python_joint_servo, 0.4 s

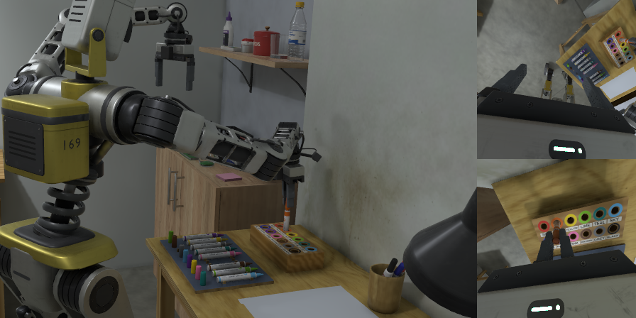R joints 66 23 -56 54 54 -93 55, 597 -234 888, 7 -5 -100, -53 -85 0, 14. L joints 130 22 -112 71 -54 98 -136, 488 129 1200, 0 0 -100, 0 -100 0, 110. Torso joints 429. Base. Camera -841 -1046 1400, 80 55 -23, 58 -81 6
right.servo_j([1.156, 0.400, -0.980, 0.947, 0.946, -1.615, 0.965])
right.gripper.move(0.014)
left.servo_j([2.263, 0.380, -1.949, 1.234, -0.945, 1.706, -2.368])
left.gripper.move(0.110)
torso.move(0.429)
base.move(0.000, 0.000, 0.000)

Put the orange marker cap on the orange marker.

right.servo_j([1.134, 0.387, -0.984, 0.912, 0.935, -1.575, 0.950])
right.gripper.move(0.000)
left.servo_j([2.259, 0.373, -1.950, 1.222, -0.945, 1.708, -2.373])
